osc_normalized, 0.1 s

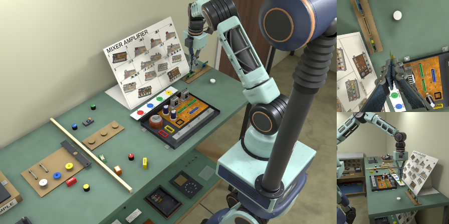R 549 -230 982, 1 -1 -100, -100 0 -1, 0. Base. Camera -274 790 1904, 51 -53 -68, -72 -70 1

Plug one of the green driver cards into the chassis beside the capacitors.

[-0.068, 0.131, -0.001, 0.000, 0.000, 0.000, 1.00, 0.000, 0.000, 0.000]
